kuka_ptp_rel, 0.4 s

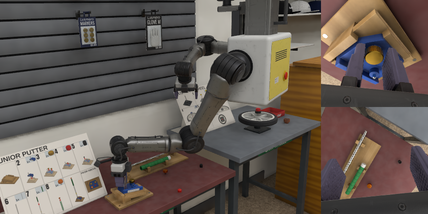R joints 97 9 -105 115 86 -102 -10, 397 -28 372, 19 -43 -88, -91 -41 0, 94. L joints 25 -5 52 85 -23 -97 155, 436 466 77, 0 -1 -100, 42 -91 1, 28. Torso joints 453. Base. Camera -487 1378 774, 58 -77 -27, -80 -59 -4

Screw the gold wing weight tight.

R: PTP_REL {A1 0.01, A2 0.07, A3 -0.03, A4 0.03, A5 -0.03, A6 0.00, A7 -0.05}
L: PTP_REL {A1 0.11, A2 -0.25, A3 0.06, A4 0.10, A5 -0.36, A6 0.28, A7 1.11}
L: GRIP(18.9)
